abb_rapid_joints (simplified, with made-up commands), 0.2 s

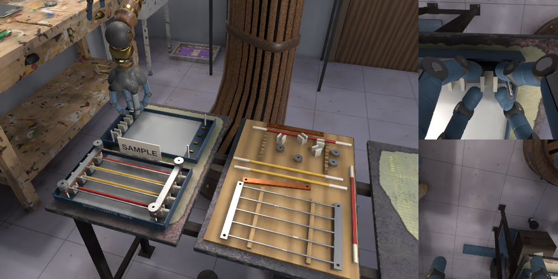R joints 84 65 -101 133 64 -100 -41, 462 -353 236, 0 0 -100, 0 100 0, 195, tips 0 -110 179, 109 0 179, 0 109 179, -109 0 179. L joints -59 72 116 87 -71 -65 43, 650 93 38, 0 0 -100, -17 -99 0, 31, tips 0 26 178, 25 0 178, 1 -24 178, -25 1 178. Torso joints 490. Camera 1049 1027 730, -48 -59 -65, -77 63 -1
T_ROB_R: MoveAbsJ [84.1,64.7,-100.7,133.1,64.1,-99.8,-40.8], v10, fine, tool0;
T_ROB_R: g_MoveTo 195.4;
T_ROB_R: Set_thumb [0.0,-109.6,178.9];
T_ROB_R: Set_index [109.4,0.0,179.0];
T_ROB_R: Set_middle [0.0,109.4,179.0];
T_ROB_R: Set_ring [-109.4,0.0,179.0];
T_ROB_L: MoveAbsJ [-58.6,71.5,115.5,87.5,-70.5,-65.1,42.7], v10, fine, tool0;
T_ROB_L: g_MoveTo 30.6;
T_ROB_L: Set_thumb [0.0,26.2,177.6];
T_ROB_L: Set_index [25.0,0.2,178.1];
T_ROB_L: Set_middle [0.5,-24.0,177.7];
T_ROB_L: Set_ring [-25.1,1.3,177.5];
Set_torso [490.0];

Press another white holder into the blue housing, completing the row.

T_ROB_L: MoveAbsJ [-58.9,72.2,115.1,88.5,-70.9,-65.7,42.5], v50, fine, tool0;
T_ROB_L: g_MoveTo 32.5;
T_ROB_L: Set_thumb [0.0,26.7,176.7];
T_ROB_L: Set_index [25.2,0.2,177.3];
T_ROB_L: Set_middle [0.4,-25.4,176.9];
T_ROB_L: Set_ring [-26.6,1.3,176.8];
